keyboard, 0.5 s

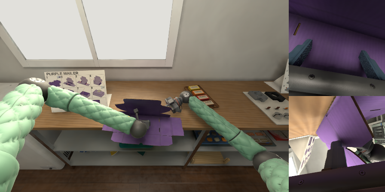R 106 597 536, -88 35 -32, 34 0 -94, 0. L -28 643 485, 2 68 74, 100 0 -2, 100. Base. Head 0 40. Camera 1481, 0 65 76, 100 0 0

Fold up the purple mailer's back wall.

R> d3 r2 s2 k1 e2 j3 L> a1 f1
